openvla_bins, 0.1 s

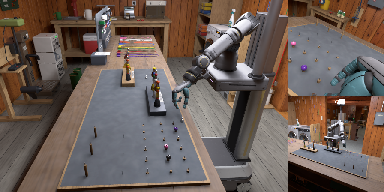R 161 45 904, 6 100 4, -99 6 -13, 9, tips 13 24 104, 13 55 106, 6 36 62. Base. Camera 535, 0 -89 -46

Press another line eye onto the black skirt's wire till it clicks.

128 130 128 128 128 128 27 128 128 128 128 128 128 128 128 128 128 128 128
